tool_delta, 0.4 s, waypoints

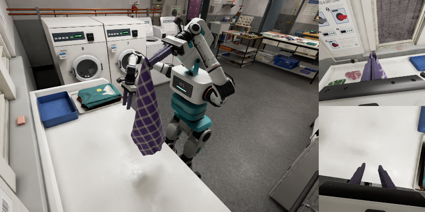R -191 676 960, -15 98 -14, -59 2 81, 50. L -22 258 702, -73 42 -53, -59 0 81, 3. Base. Camera 1731, 3 57 82, 100 -6 0

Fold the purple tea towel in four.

R499501500500502500500 L538529485500509500501 B500500500
